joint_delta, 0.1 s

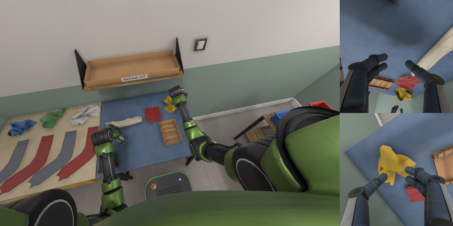R joints -6 17 85 -21 -56 -148, 673 -193 897, 18 0 -98, -92 35 -17, 38, tips 0 -28 146, 12 27 146, -12 27 147. L joints 5 -12 119 2 -65 -160, 462 218 893, 9 -24 -97, 94 34 0, 38, tips 0 28 146, 12 -27 147, -12 -27 147. Torso joints 678. Base. Camera 100 -17 1669, 51 -12 -85, -23 -97 0

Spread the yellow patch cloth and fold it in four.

R484503495487495518501t500500500i500500500m500501500 L500500500501500500501t500500500i500500500m500499500 B500490500
